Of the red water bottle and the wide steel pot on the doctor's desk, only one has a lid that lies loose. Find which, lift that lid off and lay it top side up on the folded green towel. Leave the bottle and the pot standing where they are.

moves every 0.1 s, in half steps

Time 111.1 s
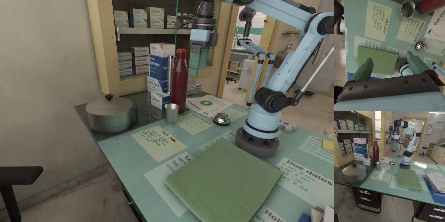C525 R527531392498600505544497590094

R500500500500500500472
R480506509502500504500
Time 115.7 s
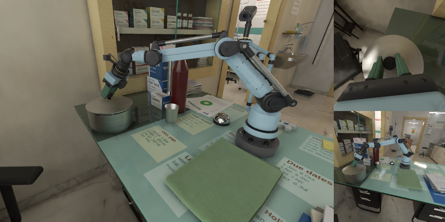C525 R433567428446581523539500592035

R502450500
R502446500
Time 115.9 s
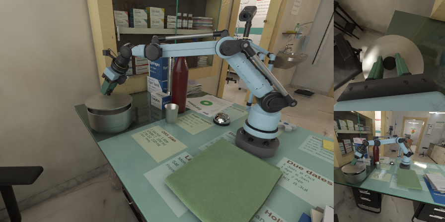C525 R434561428446581523539500592035

R500450500
R500464500
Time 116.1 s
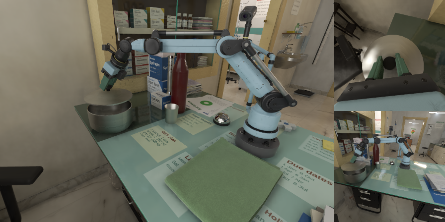C525 R433557428446581523539500592035

R500480500
hold
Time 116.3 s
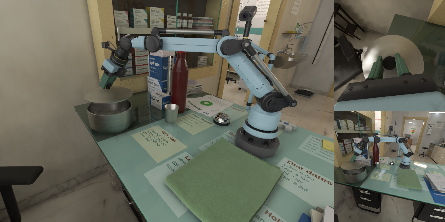C525 R434555428446581523539500592035

hold
hold
R519500471502496500500
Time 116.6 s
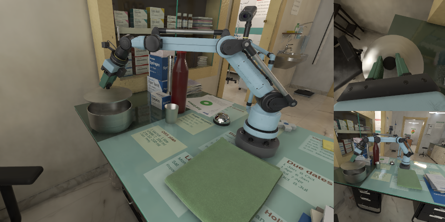C525 R434555427446581523539500592035

R540500443500492500500
R557500418500490500500
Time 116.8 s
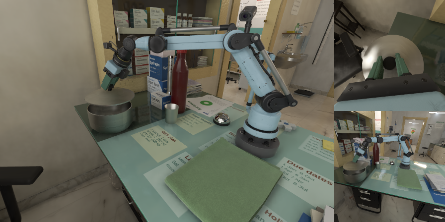C525 R439555421445581521536500593035

R565500408500488500500
R567500404500486500500
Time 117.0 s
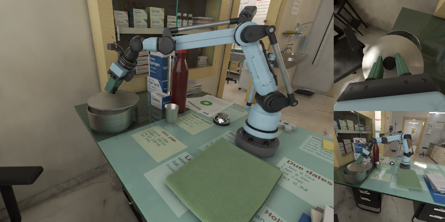C525 R443555414444580520533500594035

R569500404500484500500
R569500404500484498500
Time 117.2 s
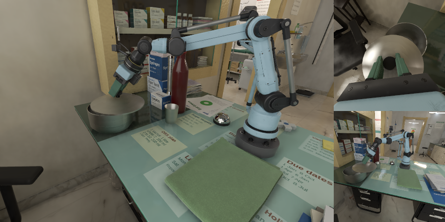C525 R450555404443580517528500596035

R571500405500484498500
R573502405498482498500
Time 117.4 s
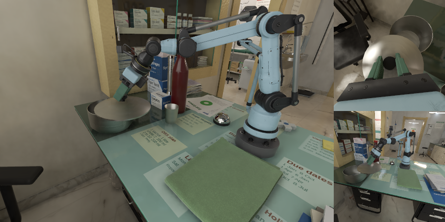C525 R459556392442580513521500598035

R575504407498480500500
R575506407500480500500
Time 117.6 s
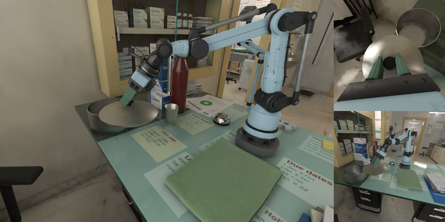C525 R467556383441580508514500599035

R577508409500480500500
R579510411500480498500
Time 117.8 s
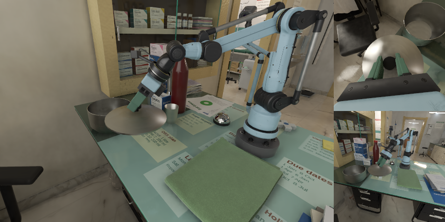C525 R474557374440580505508500600035

R581510415500478498500
R587512417500476498500
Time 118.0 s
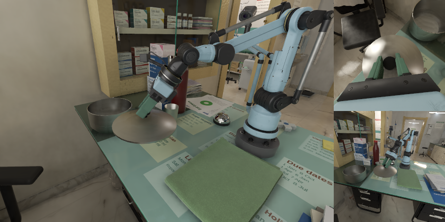C525 R483558366441580500500499600035

R589516423498476500500
R592520429498476500500
